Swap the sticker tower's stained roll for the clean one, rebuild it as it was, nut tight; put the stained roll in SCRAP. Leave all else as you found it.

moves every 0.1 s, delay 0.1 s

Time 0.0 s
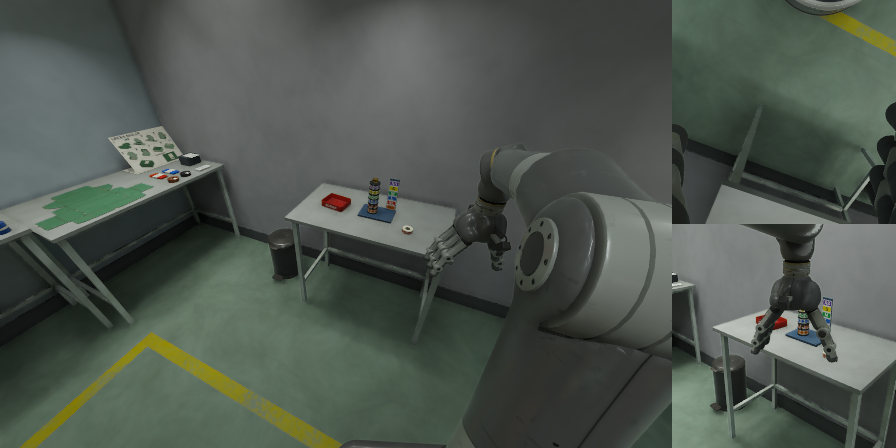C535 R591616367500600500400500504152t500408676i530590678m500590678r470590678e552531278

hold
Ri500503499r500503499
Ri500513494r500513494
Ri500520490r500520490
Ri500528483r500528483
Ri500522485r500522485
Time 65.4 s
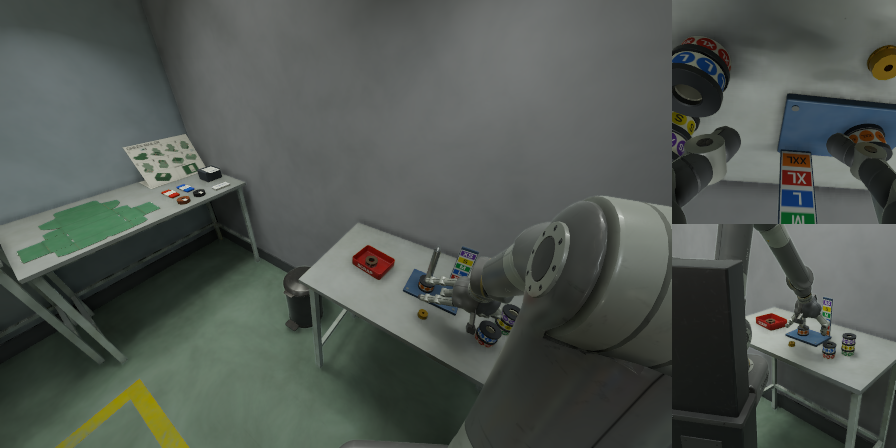C535 R608660361524589540414500551071t500452676i530624657m500546678r470624657e552530273

R535500471501505499500
R527500478501504499500
R519500485501503499500
R510501492
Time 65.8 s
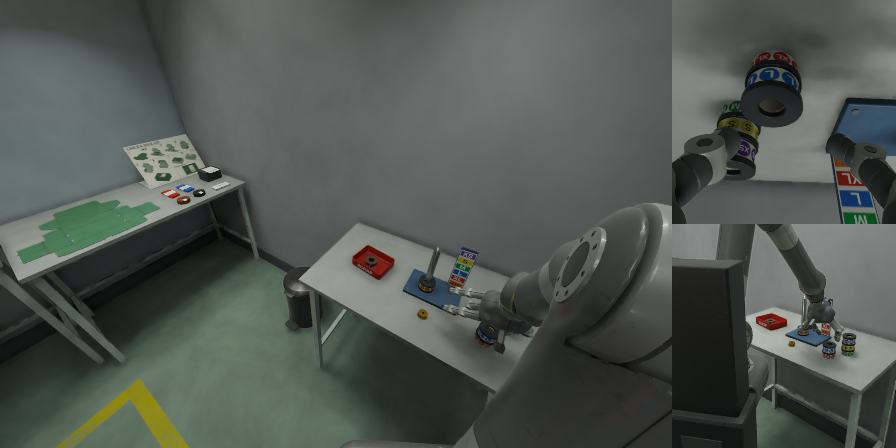C535 R620660351527588540417500557071t500452676i530624657m500546678r470624657e554530270

hold
hold
hold
R500509500
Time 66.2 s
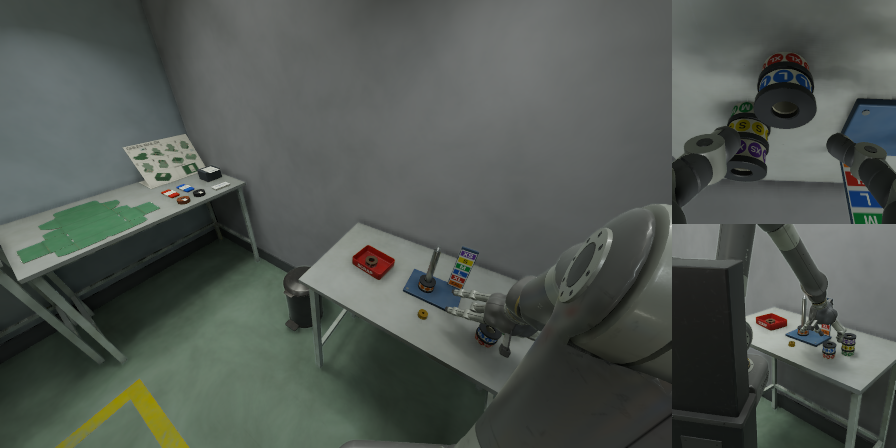C535 R621660350527587540418500557071t500452676i530624657m500546678r470624657e555530270

R500518500
R499525501
R499528500
R500528500
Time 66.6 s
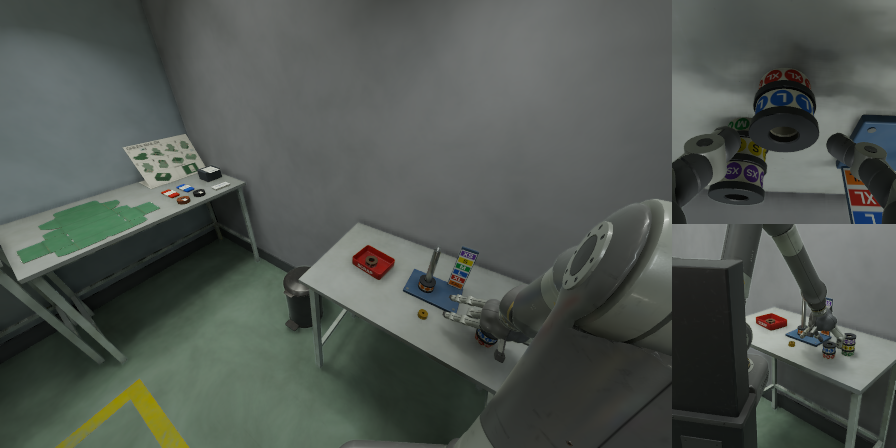C535 R621670350527588540418500557071t500452676i530624657m500546678r470624657e562532276

R500526500
R499520500t500501500m500498500
R499512501t500506500i500498502m500491499r500497503
R500506501t500502500i500500499m500498500r500500501
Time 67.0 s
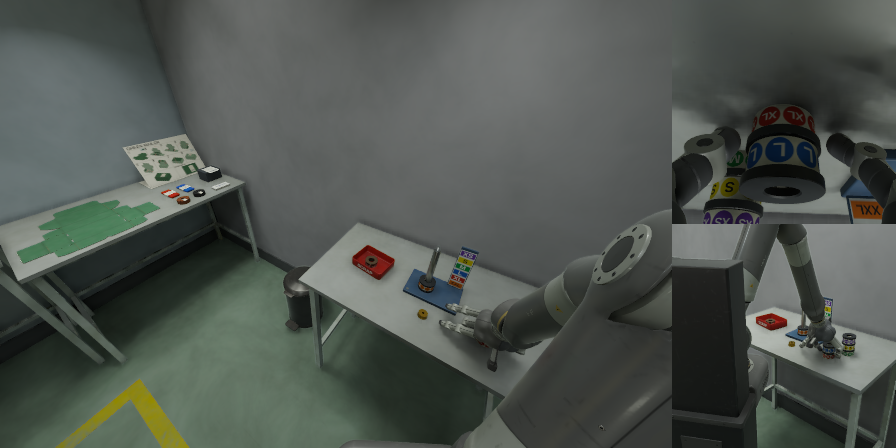C535 R621679350528588540418500557070t500452676i530624657m500546678r470624657e571535278

R500503500t500508500i500498501m500490499r500497503
Rt500501500i500501499m500501500r500501499
Ri500503497
Rt500499500i500503497
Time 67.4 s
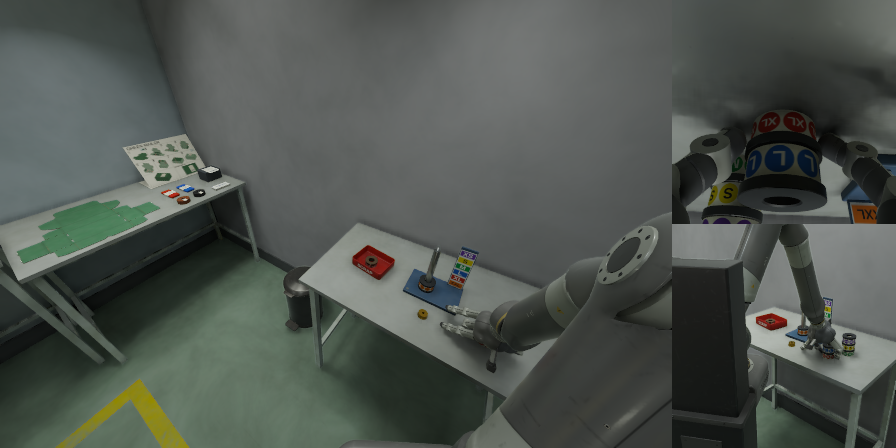C535 R621680350528587540418500557060t500456676i530620661m500539678r470622659e573536278

Rt500505500i500504496m500496500
Rt500505500m500496500
Rm500496500
Rt500505500m500496500
